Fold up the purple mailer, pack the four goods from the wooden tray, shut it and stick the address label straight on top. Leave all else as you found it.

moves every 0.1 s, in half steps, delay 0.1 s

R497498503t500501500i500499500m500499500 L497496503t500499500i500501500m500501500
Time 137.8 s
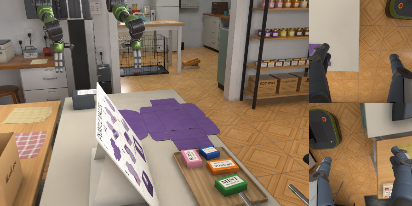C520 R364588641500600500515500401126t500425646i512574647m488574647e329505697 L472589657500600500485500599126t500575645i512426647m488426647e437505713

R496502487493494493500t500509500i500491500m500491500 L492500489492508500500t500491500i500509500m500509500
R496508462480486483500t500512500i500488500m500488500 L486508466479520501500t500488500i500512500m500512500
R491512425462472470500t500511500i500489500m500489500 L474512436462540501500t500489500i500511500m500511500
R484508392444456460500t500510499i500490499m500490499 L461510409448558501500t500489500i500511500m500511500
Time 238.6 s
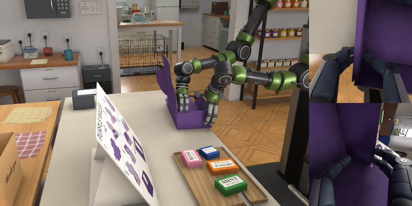C520 R529617532495543410512411457046t500470645i512536647m488531647e608564615 L557624528484598486487511598006t500511642i512488647m488488647e653575529

Ri500464489
Ri500464489
Ri500466489m500484495
Rt500502500i500475494m500488497
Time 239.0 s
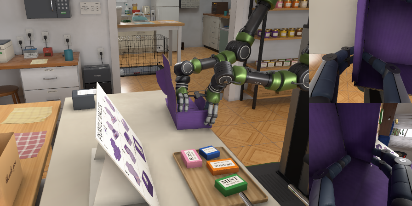C520 R529616532496543410512411457044t500470645i512532646m488530647e608564615 L557624528484598486487511598006t500511643i512488646m488488647e653575529

R504524504t500504499i500490498m500493498
R504526504t500512497i500489498m500489497 Li500504499
R504528504t500518494i500483497m500482496
R504524501t500523491i500475495m500474493
R504526501t500514494i500476495m500475493 Li500505499
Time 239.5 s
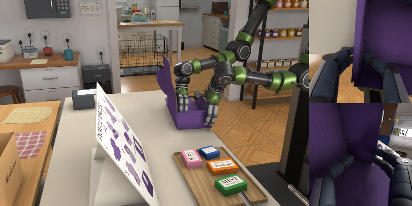C520 R529617532496543410512411457038t500480643i512537646m488535647e608564616 L557624528484598486487512598006t500511643i512488646m488488647e653575529

R504528501t500510496i500473494m500472492
Rt500503499i500473494m500472492
Ri500472494m500471492
hold
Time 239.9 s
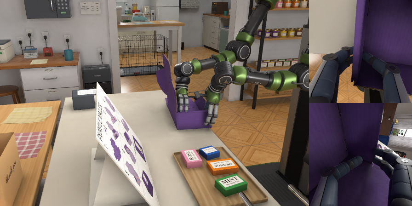C520 R529617532496542409512410458022t500496637i512536646m488534647e608563615 L557624528484598486487512598006t500511643i512488647m488488647e653575529

hold
hold
hold
hold
hold
hold
hold
hold
hold
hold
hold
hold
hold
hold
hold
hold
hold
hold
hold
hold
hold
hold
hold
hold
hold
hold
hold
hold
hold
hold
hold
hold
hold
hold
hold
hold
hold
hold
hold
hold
R506530503
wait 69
R504512501i500473494
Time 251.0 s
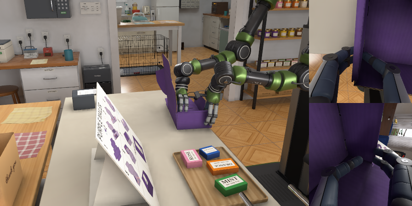C520 R529617532496542409512410458022t500496637i512536646m488534647e608563616 L557624528484598486487512598006t500511643i512488647m488488647e653575529

R506498500t500495503i500477496m500476494
R503484500504500499500t500481507i500488499m500489498
R501476501499500501500t500477508i500494500m500496499
R501462504t500480506i500497500
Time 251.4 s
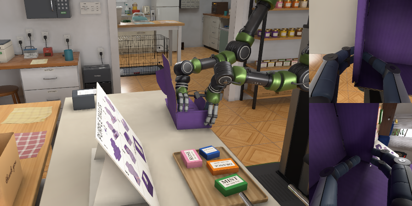C520 R529616532496543410512410457025t500486641i512529646m488528647e608564615 L557625528484598487487511599006t500512643i512489647m488488647e653575529

R501448501501498501500t500494503i500501500
R506440492523494500500t500508499i500497499m500495499
R507442482545488497500t500518495i500490498m500489498
R507450479551488497500t500504500i500493500m500494500
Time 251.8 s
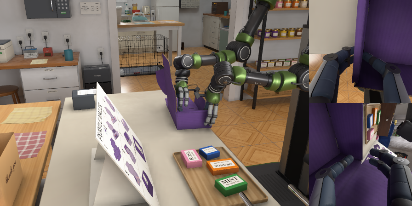C520 R529608532497547412513413453030t500478645i512527646m488525646e609564616 L557625528484598486487512598006t500512643i512489647m488488647e654575529

R506462480545490497500t500501502i500497501m500497501
R506478477528494497500t500498503i500498501m500498501
R506490469t500502501i500497501m500497501
R507500465t500504500i500496500m500496500
